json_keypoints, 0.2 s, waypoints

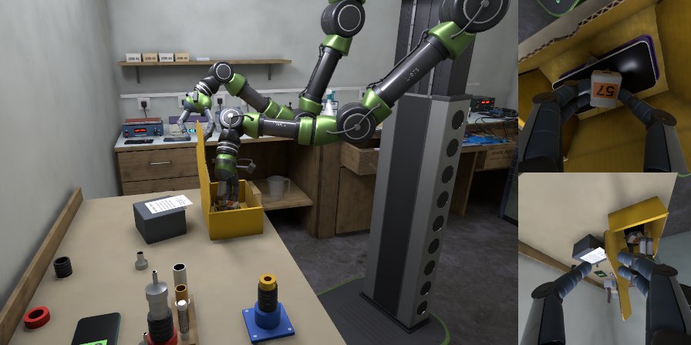R 608 -289 219, 30 49 -82, -85 52 0, 36, tips 0 -27 145, 12 26 146, -12 26 147. L 590 -103 53, -2 -1 -100, 71 70 -2, 35, tips 0 26 145, 12 -26 146, -12 -26 146. Base. Camera 980 751 485, -47 -81 -34, -86 50 0
{"right": {"points": [572.2, -347.5, 317.8, 631.7, -303.3, 219.3, 583.7, -274.1, 219.4], "thumb": [0.0, -27.4, 145.0], "index": [11.5, 25.9, 146.4], "middle": [-11.5, 25.9, 146.5]}, "left": {"points": [591.8, -101.8, 172.9, 609.3, -84.0, 52.3, 570.1, -122.4, 53.5], "thumb": [0.0, 26.3, 145.2], "index": [11.5, -25.6, 146.4], "middle": [-11.5, -25.9, 146.0]}, "base": [0.0, 0.0, 0.000]}

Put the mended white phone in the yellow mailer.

{"right": {"points": [571.8, -346.8, 318.0, 631.9, -303.6, 219.4, 583.5, -274.1, 219.1], "thumb": [0.0, -27.6, 145.1], "index": [11.5, 26.2, 146.5], "middle": [-11.5, 26.3, 146.6]}, "left": {"points": [591.4, -101.7, 169.3, 604.0, -89.0, 49.0, 575.2, -117.7, 49.8], "thumb": [0.0, 13.6, 141.5], "index": [11.5, -15.7, 144.1], "middle": [-11.5, -15.7, 143.0]}, "base": [0.1, -0.6, 0.000]}
